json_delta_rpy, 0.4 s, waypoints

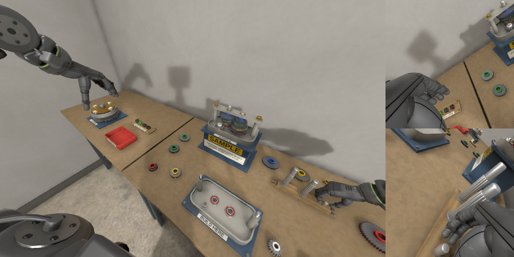R 533 -361 37, 0 0 -100, 25 97 0, 24, tips 13 21 104, 20 58 105, 5 57 106, -8 34 55, -17 33 50. L 364 437 395, 0 0 -100, -100 0 0, 81, tips 13 10 103, 18 -89 104, 3 -90 105, -11 -90 102, -24 -88 86. Base. Camera 132 34 572, 73 31 -62, 39 -92 0

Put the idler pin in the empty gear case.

{"right": {"position": {"x": 0.0, "y": -0.1, "z": 0.4}, "rotation": {"roll": 0.4, "pitch": 0.0, "yaw": 0.5}, "grip": 0.13, "thumb": {"thumb_x": 0.1, "thumb_y": 6.8, "thumb_z": 0.0}, "index": {"index_x": 0.0, "index_y": -5.4, "index_z": 0.0}, "middle": {"middle_x": 0.0, "middle_y": -9.2, "middle_z": 0.0}, "ring": {"ring_x": -0.1, "ring_y": 0.2, "ring_z": -0.9}, "little": {"little_x": -0.7, "little_y": 0.0, "little_z": -0.6}}, "left": {"position": {"x": -0.1, "y": 0.4, "z": -0.1}, "rotation": {"roll": 0.0, "pitch": -0.1, "yaw": 0.0}}, "base": {"forward": -0.1, "left": -0.1, "turn_left": 0.0}}
